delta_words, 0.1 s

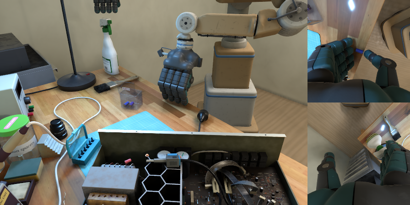R -212 136 1228, 0 100 0, -15 0 -99, 156, tips 0 -96 181, 43 93 184, 14 93 184, -14 93 184, -43 93 184. L 81 424 804, -11 98 -13, 59 17 79, 33, tips 0 31 180, 43 -28 183, 14 -28 183, -14 -28 183, -43 -28 183. Camera 449, -2 49 87, 100 4 0

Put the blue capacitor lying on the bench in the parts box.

R right 0 tipaway 0 L down 4 tipaway 0 close 8t500496499i500502500m500502500r500502500l500502500
